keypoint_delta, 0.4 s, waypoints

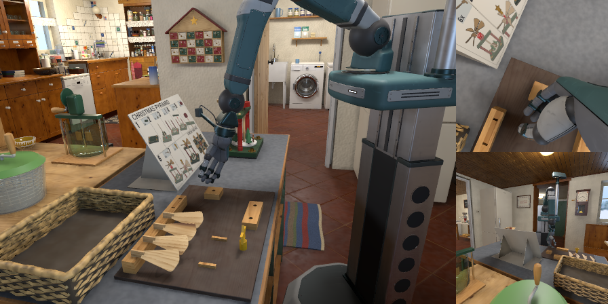R -83 379 856, -52 65 -55, 28 74 62, 15, tips 16 32 124, 21 62 126, 4 62 126. Base. Camera 479, -1 34 94, 100 3 0

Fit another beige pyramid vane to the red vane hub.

R457531393522494478517501485t500500500i500500500m500501500 B500500500
